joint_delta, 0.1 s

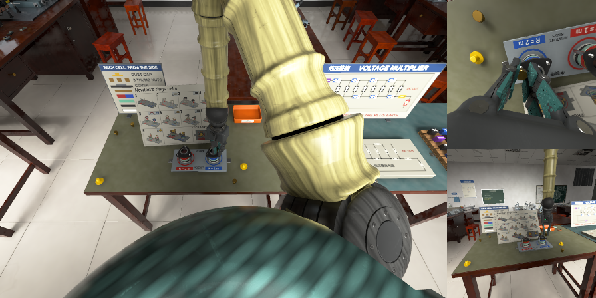R joints 126 12 -10 123 25 -3 25, 548 -361 98, -1 0 -100, 91 42 -1, 16. Torso joints 808. Base. Head -38 54. Camera 108 -46 833, 47 -36 -81, -62 -79 0

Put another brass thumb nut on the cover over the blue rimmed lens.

R498501501499500501500485 B500500500
